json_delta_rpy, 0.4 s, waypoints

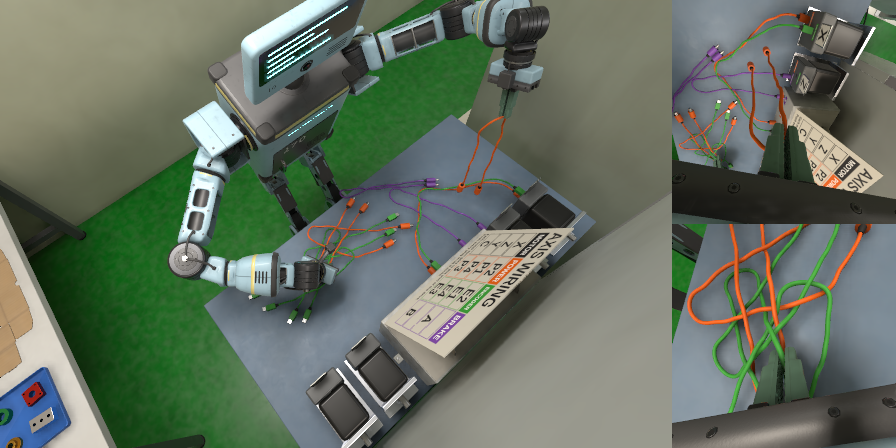R 434 -203 53, -20 43 -88, 91 41 -1, 5. L 540 360 424, 31 -24 -92, 95 5 31, 3. Base. Camera 807 -381 1198, -37 23 -90, 64 76 -7

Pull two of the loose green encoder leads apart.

{"right": {"position": {"x": -0.1, "y": -0.1, "z": 0.4}, "grip": 0.00}, "left": {"position": {"x": 13.8, "y": -7.4, "z": -59.7}, "rotation": {"roll": 0.1, "pitch": 0.4, "yaw": -0.2}, "grip": 0.00}, "base": {"forward": 0.1, "left": 0.0, "turn_left": 0.0}}
